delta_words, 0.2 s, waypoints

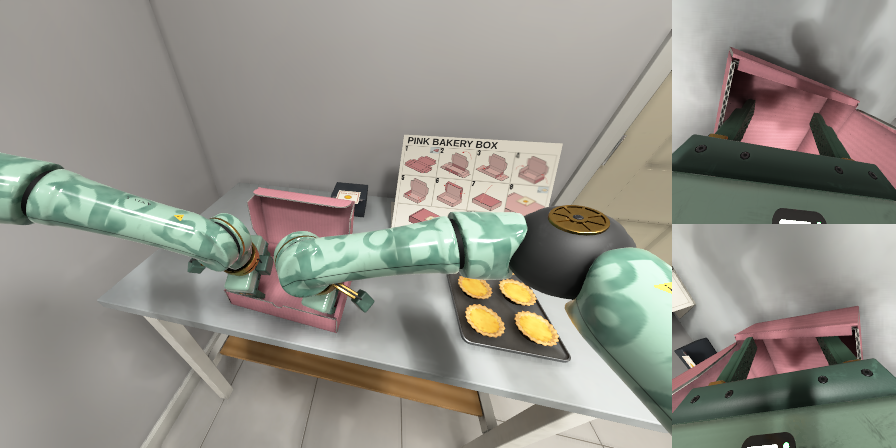R 7 415 312, 25 86 44, -31 50 -80, 80. L -173 427 353, 5 91 42, 8 -42 90, 76. Base. Head 12 37. Camera 458, 0 60 80, 100 0 0

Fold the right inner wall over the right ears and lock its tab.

R down 6 away 2 tipnear 1 close 2 L left 1 down 10 away 1 tipaway 0 open 2
